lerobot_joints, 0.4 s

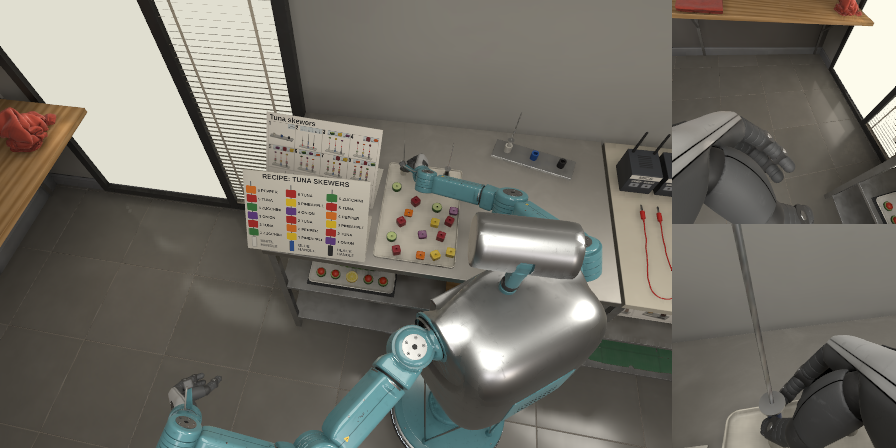R joints 65 13 -71 50 5 -59 138, 728 -178 55, 63 28 -72, 41 -91 0, 3, tips 15 33 124, 16 57 125, 6 44 72. L joints 110 115 -68 70 102 -96 36, 218 684 340, 37 -64 -67, -52 -74 42, 36, tips 15 -21 125, 21 -72 126, 4 -72 125. Torso joints 353. Base. Camera -176 470 1433, 49 -19 -85, -45 -89 -6
{"right_j1.pos": 65.0, "right_j2.pos": 12.5, "right_j3.pos": -70.9, "right_j4.pos": 50.2, "right_j5.pos": 5.3, "right_j6.pos": -58.7, "right_j7.pos": 137.9, "right_grip.pos": 3, "right_thumb_x.pos": 15.0, "right_thumb_y.pos": 32.8, "right_thumb_z.pos": 123.9, "right_index_x.pos": 16.1, "right_index_y.pos": 56.9, "right_index_z.pos": 124.9, "right_middle_x.pos": 6.1, "right_middle_y.pos": 44.2, "right_middle_z.pos": 72.3, "left_j1.pos": 109.7, "left_j2.pos": 115.5, "left_j3.pos": -68.5, "left_j4.pos": 70.3, "left_j5.pos": 101.8, "left_j6.pos": -96.3, "left_j7.pos": 36.0, "left_grip.pos": 37, "left_thumb_x.pos": 14.9, "left_thumb_y.pos": -21.4, "left_thumb_z.pos": 124.5, "left_index_x.pos": 21.3, "left_index_y.pos": -72.4, "left_index_z.pos": 125.7, "left_middle_x.pos": 3.9, "left_middle_y.pos": -72.4, "left_middle_z.pos": 125.0, "t1.pos": 353.4, "forward.pos": 0.0, "left.pos": 0.0, "turn_left.pos": 0.0}

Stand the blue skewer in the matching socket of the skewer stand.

{"right_j1.pos": 68.8, "right_j2.pos": 17.6, "right_j3.pos": -70.3, "right_j4.pos": 59.2, "right_j5.pos": 10.0, "right_j6.pos": -66.1, "right_j7.pos": 135.4, "right_grip.pos": 0, "right_thumb_x.pos": 17.0, "right_thumb_y.pos": 44.0, "right_thumb_z.pos": 121.1, "right_index_x.pos": 18.0, "right_index_y.pos": 46.6, "right_index_z.pos": 121.3, "right_middle_x.pos": 6.1, "right_middle_y.pos": 44.2, "right_middle_z.pos": 67.6, "left_j1.pos": 109.7, "left_j2.pos": 115.5, "left_j3.pos": -68.4, "left_j4.pos": 70.4, "left_j5.pos": 101.8, "left_j6.pos": -96.3, "left_j7.pos": 36.0, "left_grip.pos": 37, "left_thumb_x.pos": 14.9, "left_thumb_y.pos": -21.5, "left_thumb_z.pos": 124.5, "left_index_x.pos": 21.2, "left_index_y.pos": -72.6, "left_index_z.pos": 125.7, "left_middle_x.pos": 4.6, "left_middle_y.pos": -72.9, "left_middle_z.pos": 125.4, "t1.pos": 353.3, "forward.pos": 0.0, "left.pos": 0.0, "turn_left.pos": 0.0}
